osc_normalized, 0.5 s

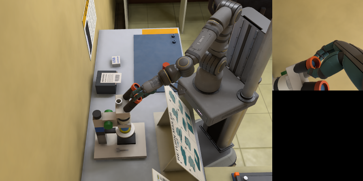R 502 93 380, 52 -27 -81, 85 15 50, 29, tips 12 18 104, 18 60 106, 3 59 105. Base. Camera 792 702 1225, -27 -59 -76, -89 45 -3

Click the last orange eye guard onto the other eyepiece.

[0.008, 0.002, -0.022, 0.043, -0.010, 0.035, 0.66, 0.000, 0.000, 0.000, 0.000, 0.000, 0.000, 0.000, 0.000, 0.000, 0.000, 0.000, 0.000]
